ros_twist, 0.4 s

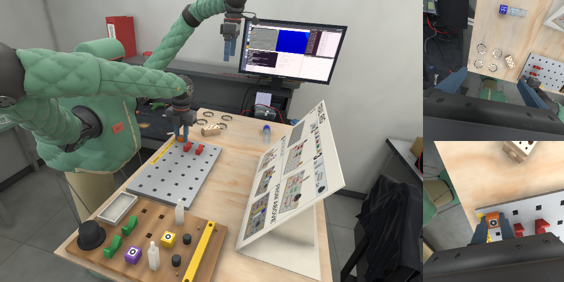R 514 -125 1109, 0 0 -100, 100 -5 0, 25. L 632 111 1402, 0 0 -100, 0 -100 0, 110. Base. Camera 817 -861 1581, -20 83 -52, 96 27 6

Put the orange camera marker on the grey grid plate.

right_twist: {linear: {x: 0.000, y: -0.002, z: 0.002}, angular: {x: 0.00, y: 0.00, z: 0.00}}
right_gripper: {position: 0.036}
left_twist: {linear: {x: 0.000, y: 0.000, z: 0.000}, angular: {x: 0.00, y: 0.00, z: 0.00}}
left_gripper: {position: 0.110}
cmd_vel: {linear: {x: 0.000, y: 0.000}, angular: {z: 0.000}}
